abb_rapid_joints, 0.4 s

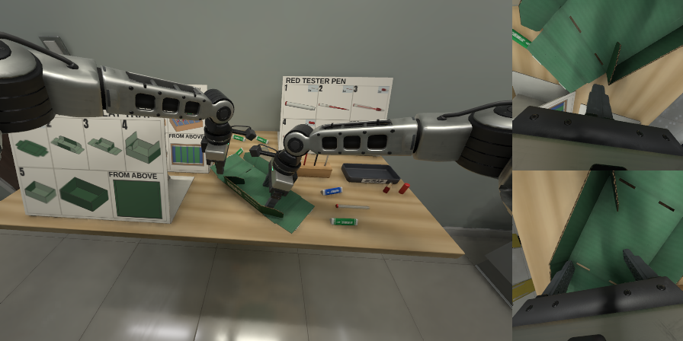R joints 94 26 -109 90 101 -56 -28, 476 -33 18, 4 32 -95, 100 -4 3, 89. L joints 109 16 -122 77 104 -71 -37, 537 113 69, 12 12 -99, -99 3 -12, 0. Torso joints 380. Base. Head 0 40. Camera 124 0 412, 77 0 -64, 0 -100 0
T_ROB_R: MoveAbsJ [94.2,26.2,-108.7,90.4,101.4,-55.6,-28.4], vmax, fine, tool0;
T_ROB_R: g_MoveTo 89.5;
T_ROB_L: MoveAbsJ [108.6,16.5,-121.7,77.4,104.3,-71.2,-36.6], vmax, fine, tool0;
T_ROB_L: g_MoveTo 0.0;
Set_torso [379.5];
Set_base [0.0,0.0,0.0];
Set_head [0.0,40.0];

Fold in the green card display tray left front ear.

T_ROB_R: MoveAbsJ [92.4,25.8,-108.9,89.4,102.8,-56.8,-32.4], vmax, fine, tool0;
T_ROB_R: g_MoveTo 91.5;
T_ROB_L: MoveAbsJ [102.7,14.2,-122.6,70.0,100.6,-69.8,-38.6], vmax, fine, tool0;
T_ROB_L: g_MoveTo 40.0;
Set_base [-0.1,0.1,0.0];
